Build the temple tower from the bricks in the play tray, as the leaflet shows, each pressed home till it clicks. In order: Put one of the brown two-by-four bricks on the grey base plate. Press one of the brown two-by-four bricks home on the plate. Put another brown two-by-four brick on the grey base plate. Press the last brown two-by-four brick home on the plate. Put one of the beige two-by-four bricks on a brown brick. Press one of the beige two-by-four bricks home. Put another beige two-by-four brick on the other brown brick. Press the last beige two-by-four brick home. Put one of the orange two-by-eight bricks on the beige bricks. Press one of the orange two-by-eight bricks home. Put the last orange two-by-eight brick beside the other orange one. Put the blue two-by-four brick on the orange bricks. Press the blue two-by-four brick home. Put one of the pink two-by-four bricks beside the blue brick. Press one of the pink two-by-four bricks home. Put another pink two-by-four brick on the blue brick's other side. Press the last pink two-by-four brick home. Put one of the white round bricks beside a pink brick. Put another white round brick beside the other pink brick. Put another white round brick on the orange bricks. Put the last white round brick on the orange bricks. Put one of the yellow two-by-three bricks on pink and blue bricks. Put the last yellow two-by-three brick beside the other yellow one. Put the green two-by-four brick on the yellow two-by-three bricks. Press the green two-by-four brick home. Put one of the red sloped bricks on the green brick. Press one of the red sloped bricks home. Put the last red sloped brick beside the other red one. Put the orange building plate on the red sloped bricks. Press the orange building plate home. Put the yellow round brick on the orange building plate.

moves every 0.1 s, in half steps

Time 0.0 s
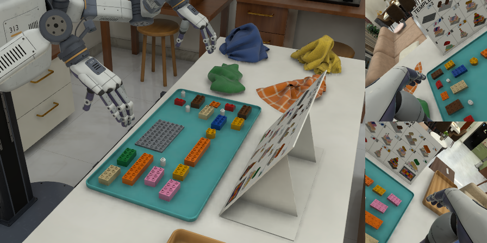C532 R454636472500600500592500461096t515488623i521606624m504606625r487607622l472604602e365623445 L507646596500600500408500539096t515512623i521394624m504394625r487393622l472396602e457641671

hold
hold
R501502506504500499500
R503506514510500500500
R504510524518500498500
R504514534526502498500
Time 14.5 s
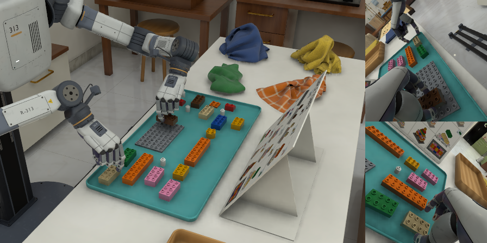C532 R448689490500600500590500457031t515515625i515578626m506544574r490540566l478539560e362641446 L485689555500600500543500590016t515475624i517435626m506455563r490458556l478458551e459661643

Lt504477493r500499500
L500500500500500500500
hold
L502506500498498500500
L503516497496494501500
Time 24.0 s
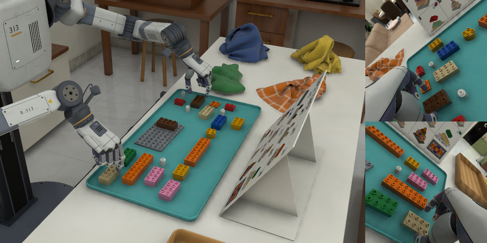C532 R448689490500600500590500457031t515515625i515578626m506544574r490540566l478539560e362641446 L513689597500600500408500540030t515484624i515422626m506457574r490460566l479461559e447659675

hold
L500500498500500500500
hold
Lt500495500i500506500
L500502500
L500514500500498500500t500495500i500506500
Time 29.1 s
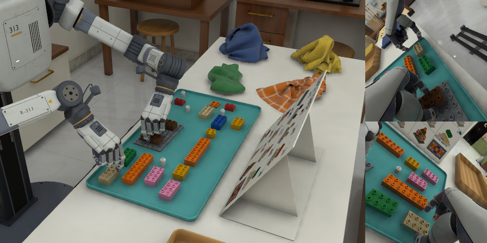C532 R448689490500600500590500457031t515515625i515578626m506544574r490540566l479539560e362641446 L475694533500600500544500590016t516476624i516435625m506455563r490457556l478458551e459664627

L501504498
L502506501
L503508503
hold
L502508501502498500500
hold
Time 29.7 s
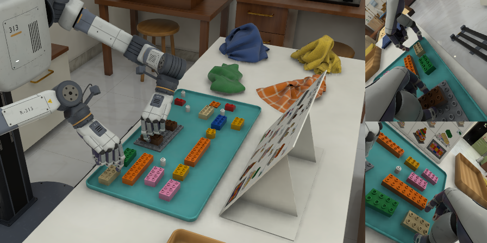C532 R448689490500600500590500457031t515515625i515578626m506544574r490540566l478539560e362641446 L475694533500600500544500590016t516475624i516435625m506455563r490457556l478458551e459664627

hold
L502504501t502483496i501517495
L502502501t500494499i500506499
L502498501t500501500i500499500
L502492500t500503500i501497500
L500478500t501505500i501496500
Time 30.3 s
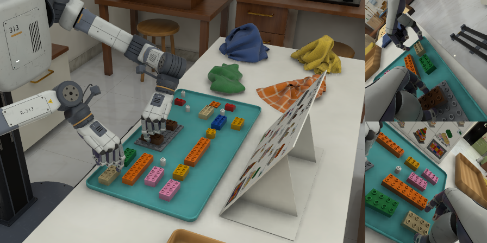C532 R448689490500600500590500457031t515515625i515578626m506544574r490540566l478539560e362641446 L475693533500600500543500590020t516478624i516432625m506455563r490457556l478458551e459663626

L501466504t500510500i500489500m500501505r500502504l500502503
L511474528t499507500m500502507r500501504l500501503
L520492551t499503500i499494500m500501508r500502507l501502506
L518510543m500500506r500500504l501501503
L508522519m500500504r500500503
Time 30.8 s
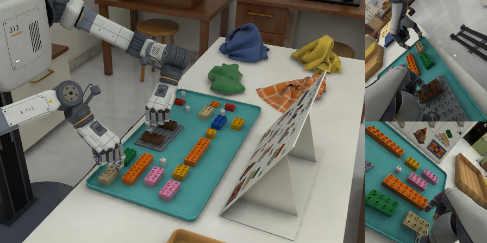C532 R448689490500600500590500457031t515515625i515578626m506544574r490540566l478539560e362641446 L478690540500600500543500590031t515485624i515422626m506456572r490459562l478460556e460662632

L501530504m500500503r500500502l500500502
L501534504r500500502
L504544509r500500502e494510512
L507550511l501500501
L506548509r500501501l501500501
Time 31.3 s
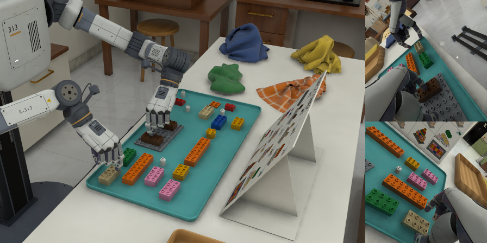C532 R447689490500600500590500457031t515515625i515578626m506544574r490540566l478539560e362641446 L478692541500600496543504590031t515484624i515422625m506456574r490459565l478460558e459663634

Li500500501
Lr500501501l500501501
hold
L503546505512500497500
hold
Li500501502
L503532503
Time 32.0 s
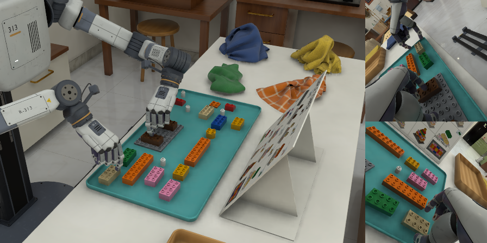C532 R447689490500600500590500457031t515515625i515578626m506544574r490540566l478539560e362642446 L478692541499600494544505590031t515484624i515421625m506456574r490460566l478461560e459664634

L502508500
L501492498i501501501
L501482498
L502474501506496499500
L506476507502490500500i500500499
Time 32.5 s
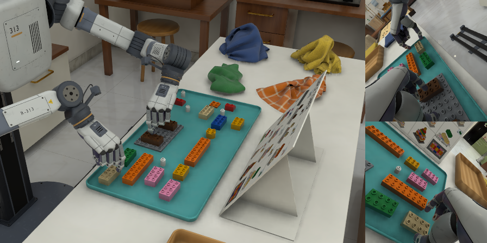C532 R448689490500600500590500457031t515515625i515578626m506544574r490540566l479539560e362642446 L478689541500600500543500590030t515484624i515422626m506456574r490460566l478461560e460661633

L516482517500482500500
L528488524500472500500
L539490534502460500500
L544492541500450500500
L547496544500446500500
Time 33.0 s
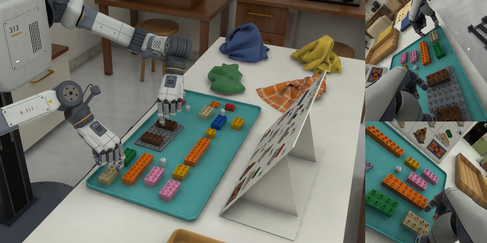C532 R448689490500600500590500457031t515515625i515578626m506544574r490540566l478539560e362641446 L486685548500600500516500599030t515484624i515422625m506456574r490460566l478461560e460660641

L552498545500444500500
L552498545500446500500
L550502546500446500500
L550502546500444498500
L550502546500444498500
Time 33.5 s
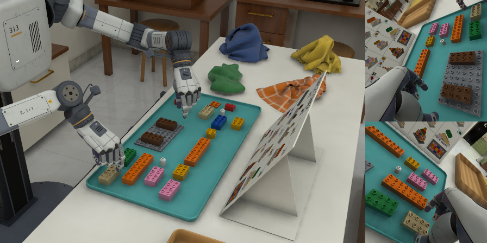C532 R448689490500600500590500457031t515515625i515578626m506544574r490540566l479539560e362641446 L499685559500600500467500594030t515484624i515422625m506456574r490460566l478461560e457660652

L550504546500446500500
L552508545500446500500
L552508545502444500500
L550508546502444500500e496496511
L547508542500448500500e498496509
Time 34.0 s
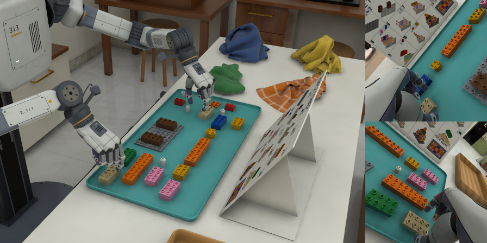C532 R448689490500600500590500457031t515515625i515578626m506544574r490540566l478539560e362641446 L512686571500600500426500567031t515484624i515422625m506456574r490460566l478461560e456660657

L539510536500458500500
L529512526500468500500
L518512516502478500500
L511510510502488500500
hold
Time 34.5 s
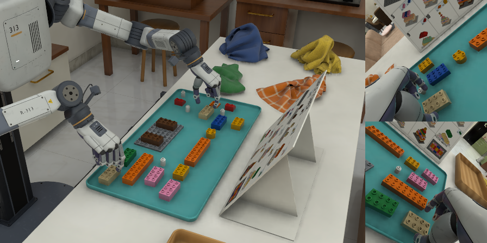C532 R448689490500600500590500457031t515515625i515578626m506544574r490540566l478539560e362641446 L519689577499600500411500546031t515484624i515422625m506456574r490460566l478461560e455661657

hold
hold
L500520500t500495500i500505500
L502538500500500498500
L500540500i500505500
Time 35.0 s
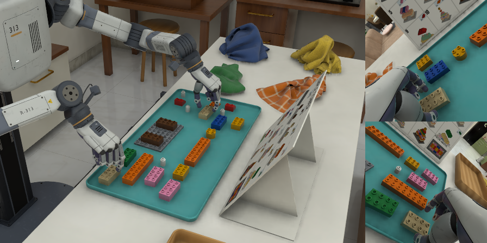C532 R448689490500600500590500457031t515515625i515578626m506544574r490540566l478539560e362641446 L520694578500600500411500545024t515480624i515426625m506456574r490460566l478461560e455662658

L500524498t500496500i500505500
L500512498i500505500
Lt500496500i500505500
Lt500496500i500505500
Lt500496500i500505500
Lt500497499i500504499
